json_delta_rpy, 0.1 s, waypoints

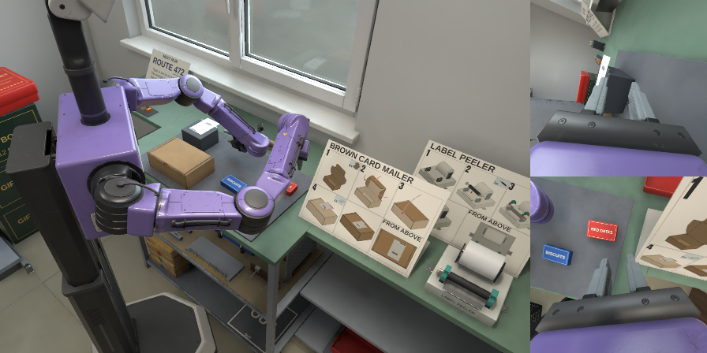R 610 15 1014, 21 29 -93, 81 -59 0, 29. L 501 435 887, -30 91 -29, 27 -22 -94, 38. Base. Camera 144 -910 1830, 28 71 -65, 94 -35 1

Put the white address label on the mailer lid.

{"right": {"position": {"x": 0.5, "y": 0.2, "z": -0.6}, "rotation": {"roll": -0.2, "pitch": -0.3, "yaw": -0.2}}, "left": {"position": {"x": -1.5, "y": 69.5, "z": -2.8}, "rotation": {"roll": 12.5, "pitch": 15.2, "yaw": 2.1}}}
